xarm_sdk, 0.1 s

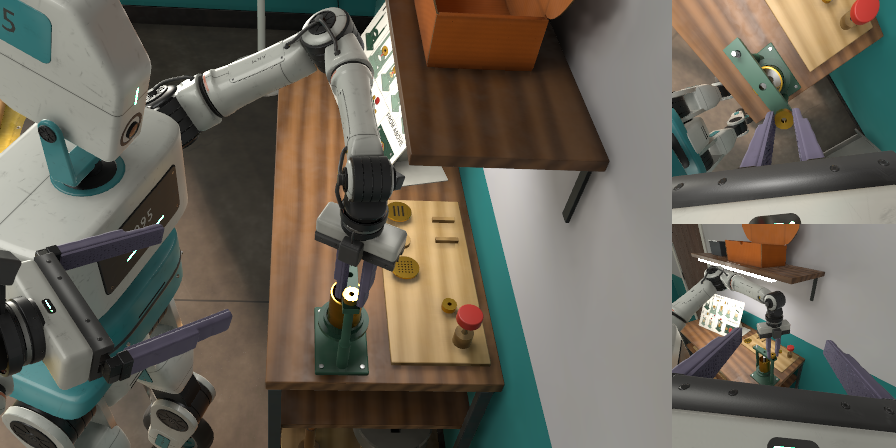R 329 -170 535, 46 85 -27, 87 -49 -7, 128. L 444 119 225, -1 0 -100, 100 -7 -1, 27. Base. Camera 624 -578 1154, -21 65 -73, 93 37 7
right.set_servo_cartesian([329.4, -170.1, 534.6, -165.7, -74.0, 46.8])
right.set_gripper_position(850)
left.set_servo_cartesian([444.1, 119.3, 224.7, -179.7, -0.1, 86.0])
left.set_gripper_position(181)
base.move(0.0, 0.0, 0.0)

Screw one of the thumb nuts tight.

right.set_servo_cartesian([329.6, -170.1, 534.6, -165.6, -74.0, 46.8])
left.set_servo_cartesian([444.0, 119.3, 224.7, -179.7, -0.1, 74.5])
left.set_gripper_position(1)
base.move(0.1, 0.0, 0.0)
